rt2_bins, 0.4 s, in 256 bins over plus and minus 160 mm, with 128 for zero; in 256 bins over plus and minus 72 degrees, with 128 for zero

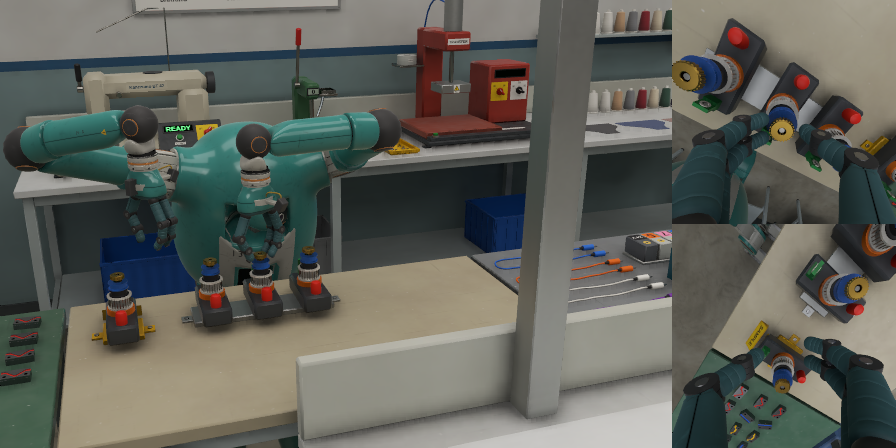R 420 -272 180, 0 0 -100, 77 64 0, 44, tips 0 -31 145, 12 30 146, -12 30 147. L 454 -57 136, 1 0 -100, 49 -87 1, 32, tips 0 25 145, 12 -24 147, -12 -24 147. Base. Camera 1867 -319 688, -90 28 -33, 30 96 -1

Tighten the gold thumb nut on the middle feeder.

0 128 128 128 128 128 128 166 128 128 128 128 128 128 128 128 128 129 129 129 127 129 213 188 128 128 128 128 128 128 128 128 128 128 128 128
